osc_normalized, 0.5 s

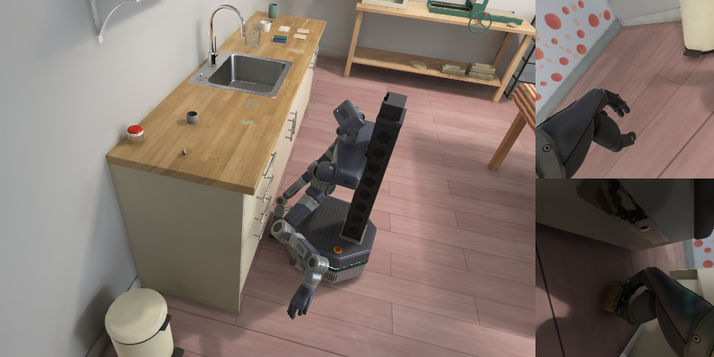R 354 49 20, 38 20 -90, -68 72 -12, 12, tips 15 31 124, 24 55 125, 6 61 125, -10 40 63, -21 39 57. L -2 720 403, 0 0 -100, -15 -99 0, 38, tips 15 -21 124, 24 -73 126, 6 -73 125, -10 -40 66, -22 -39 59. Camera -134 1571 1805, 27 -72 -64, -91 -40 7

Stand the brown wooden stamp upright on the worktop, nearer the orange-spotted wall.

[0.001, 0.001, 0.042, 0.000, 0.000, 0.000, 1.00, 0.000, 0.000, 0.000, 0.000, 0.000, 0.000, 0.000, 0.000, 0.000, 0.000, 0.006, -0.003, -0.006, 0.006, -0.005, 0.000, 0.000, 0.000, 0.000, 0.000, 0.000, 0.21, 0.000, 0.000, 0.000, 0.000, 0.000, 0.000, 0.000, 0.000, 0.000, 0.000, 0.000, 0.000, 0.000, 0.000, 0.000]
